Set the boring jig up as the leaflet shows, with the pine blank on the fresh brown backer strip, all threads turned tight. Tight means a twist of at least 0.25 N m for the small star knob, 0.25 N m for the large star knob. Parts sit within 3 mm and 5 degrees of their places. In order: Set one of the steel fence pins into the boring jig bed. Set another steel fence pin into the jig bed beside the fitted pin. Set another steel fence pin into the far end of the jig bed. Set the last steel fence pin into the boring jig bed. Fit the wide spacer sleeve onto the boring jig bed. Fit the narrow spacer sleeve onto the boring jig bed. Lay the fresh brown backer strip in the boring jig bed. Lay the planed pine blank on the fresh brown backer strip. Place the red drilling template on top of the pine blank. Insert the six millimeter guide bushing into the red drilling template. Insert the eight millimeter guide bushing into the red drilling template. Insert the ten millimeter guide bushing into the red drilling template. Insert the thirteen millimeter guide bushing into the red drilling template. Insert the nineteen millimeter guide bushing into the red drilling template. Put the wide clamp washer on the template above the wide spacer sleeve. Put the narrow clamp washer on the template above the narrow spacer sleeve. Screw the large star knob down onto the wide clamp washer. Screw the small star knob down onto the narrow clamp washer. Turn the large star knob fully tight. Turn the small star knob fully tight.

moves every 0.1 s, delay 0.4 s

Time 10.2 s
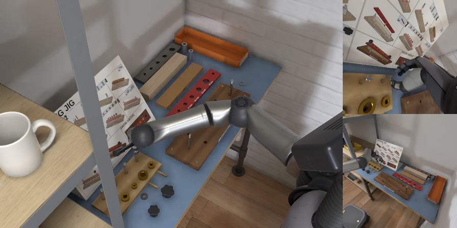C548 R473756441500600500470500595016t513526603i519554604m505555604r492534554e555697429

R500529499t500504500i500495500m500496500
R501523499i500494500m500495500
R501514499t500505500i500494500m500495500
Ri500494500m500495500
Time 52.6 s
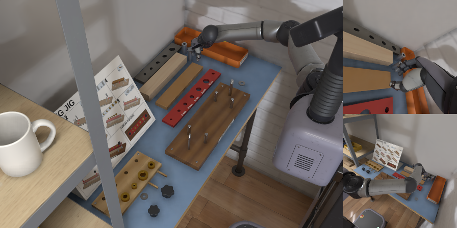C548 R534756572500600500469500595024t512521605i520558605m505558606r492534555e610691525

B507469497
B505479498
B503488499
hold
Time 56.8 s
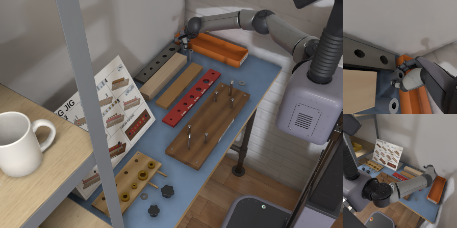C548 R520769597500600500471500596018t513524604i520555605m506554605r492534553e591699543

Rr500501498e507518501
Re507520500
Re506520499
R501499499e505520498
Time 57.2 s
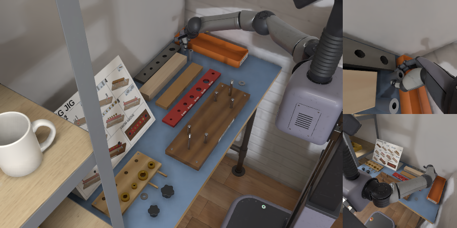C548 R519769597500600500470500596018t513524604i520555605m506554605r492534550e592701544

Re505520497
Re504520496
Re501519496
Re500518495
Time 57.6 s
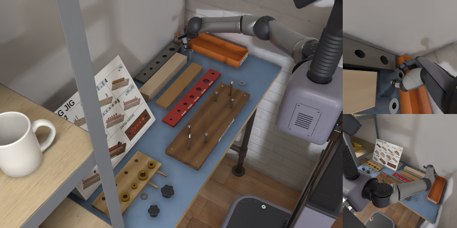C548 R519768597500600500470500596018t513524604i520555605m506554605r492535549e594707543

Re499519493
Re498520492
hold
hold
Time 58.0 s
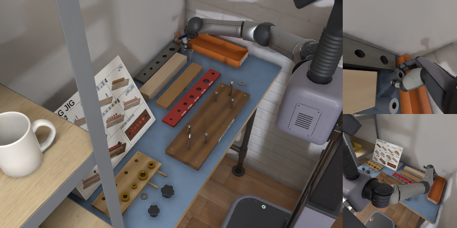C548 R519768597500600500470500596018t513524604i520555605m506554605r492535549e595714542

hold
hold
hold
R500485499
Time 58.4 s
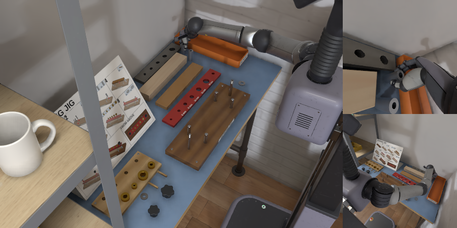C548 R520769597500600500471500596018t513524604i520555605m506554605r492535549e594718540

R501471498e506485509
R506454491500502500500e515480514
R513448480500505500500e522479517
R522453465500509500500e531486516
R530463452500513500500e535491514
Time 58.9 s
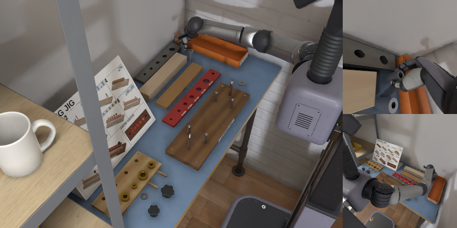C548 R519765597500600500470500596018t513524604i520555605m506554605r492535549e595717541

R535475443500515499500e535495511
R538481439500516499500e532493509
R539484438500517499500e527492507
R539485438499517500500e523485507
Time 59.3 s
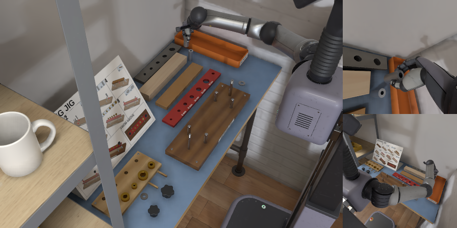C548 R525751589500600500478500598018t513524604i520555605m506554605r492535549e604712546

R539487437499517500500e518482506
R539486438499517500500e514477506
R538487439499516499500e507478504
R537487440500516499500t499507499r500501499e502469504
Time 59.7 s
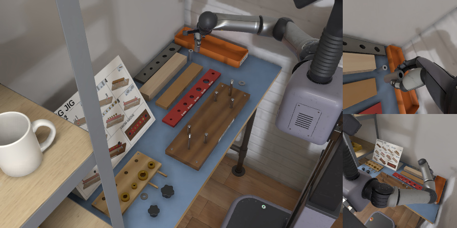C548 R536745570500600501496499600018t513524604i520555605m506554605r492535549e613709548

R536487441500516499500
R536487441500516499500
R537487441499516499500e491444498
R538488442499517499500e486446494
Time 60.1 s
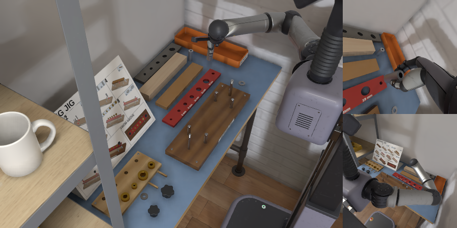C548 R548741550499600500514500599018t513524604i520555605m506554605r492535549e617702550

R533496452499515499500e486459493
R523507466e487473494
R513511481500506499500e490486496
R505509492
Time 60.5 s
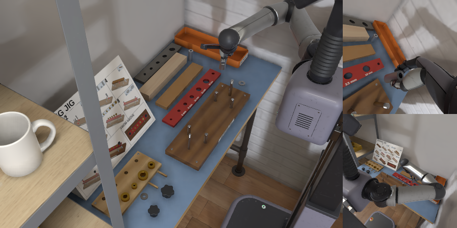C548 R559737531499600500530500595018t512524605i520555605m506554605r492536548e614686550

R502504497
hold
Rt501508498i499496500
hold
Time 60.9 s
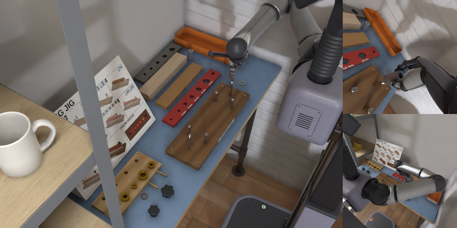C548 R565739523500600500539500592018t512524605i520555605m506554605r492536548e610679548

hold
R499500496
R499500494e495494498
R499501494e494493497
